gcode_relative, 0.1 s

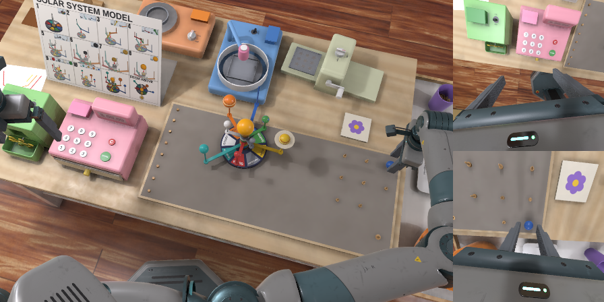R 475 -754 55, 0 0 -100, 93 -38 0, 43. L 493 246 305, 0 0 -100, 0 -100 0, 128. Base. Camera 83 -232 1177, 37 -1 -93, -4 -100 -1

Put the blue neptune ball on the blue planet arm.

T1 G91 G1 X0.0 Y0.8 Z-2.5
